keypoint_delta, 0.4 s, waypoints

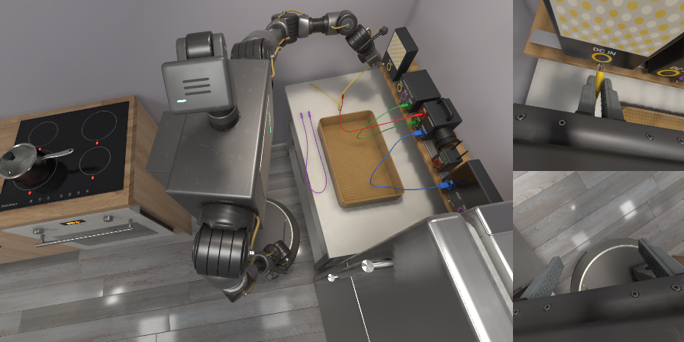R -68 1348 84, -31 88 -36, -95 -24 22, 110. L 464 921 933, 64 76 10, 15 0 -99, 10. Base. Camera 1968, -8 90 42, 100 9 0

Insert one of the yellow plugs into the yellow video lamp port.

R500500500 L524523503499499510501499491 B500500500
